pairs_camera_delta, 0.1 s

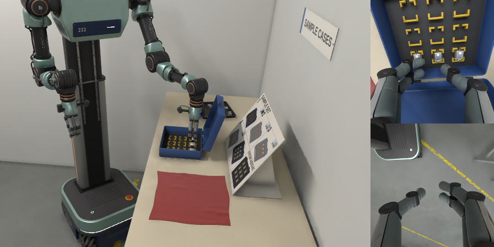R -475 33 1402, -5 88 48, 59 41 -69, 23, tips 0 -21 145, 12 20 147, -12 20 147. L 40 50 1532, -5 88 47, 19 -45 87, 29, tips 0 24 146, 12 -22 147, -12 -22 147. Base. Camera 845, 5 -88 -47

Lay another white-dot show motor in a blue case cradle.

R: position x=+0 y=+0 z=+0 rotation rx=-0.1 ry=+0.0 rz=+0.0 grip=+1 thumb thumb_x=+0 thumb_y=+0 thumb_z=+0 index index_x=+0 index_y=+0 index_z=+0 middle middle_x=+0 middle_y=+0 middle_z=+0 | L: position x=+11 y=-37 z=+44 rotation rx=-0.1 ry=+9.2 rz=+4.7 thumb thumb_x=+0 thumb_y=-1 thumb_z=+0 index index_x=+0 index_y=+0 index_z=+0 middle middle_x=+0 middle_y=+0 middle_z=+0 | base forward=+0 left=+0 turn_left=+0.0
